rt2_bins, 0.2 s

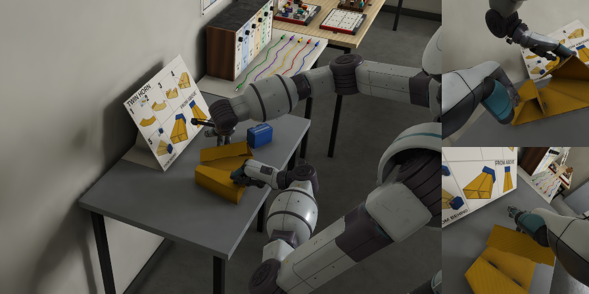R 815 -81 70, -5 12 -99, 43 -89 -13, 0, tips 83 118 99, 33 100 130, 7 108 138. L 672 12 73, 64 10 -76, -69 -36 -63, 0, tips 30 -54 100, 26 -61 154, 8 -54 93. Base. Camera -118 1221 1306, 47 -65 -60, -81 -59 1

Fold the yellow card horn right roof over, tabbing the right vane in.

0 120 140 132 128 128 128 255 128 128 128 128 128 128 128 128 128 128 128 128 128 128 128 255 128 128 128 128 128 128 128 128 128 128 128 128
